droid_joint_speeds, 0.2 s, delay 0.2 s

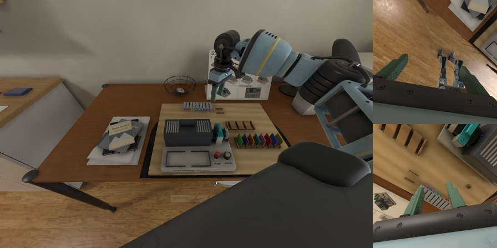R joints 117 51 -83 81 -90 98 7, 569 -363 188, -1 -1 -100, -41 91 0, 47. L joints 150 58 -86 107 -60 115 -123, 397 303 401, 0 0 -100, 0 -100 0, 110. Torso joints 419. Base. Head -24 47. Camera 180 -33 521, 62 -28 -73, -41 -91 0

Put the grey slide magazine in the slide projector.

[0.05, -0.46, -0.04, -1.05, -0.09, -0.02, -1.40, 0.58, 0.00, 0.01, 0.00, 0.01, 0.00, 0.00, 0.00, 0.00, 0.000, 0.000, 0.000, 0.00, 0.00, 0.00]
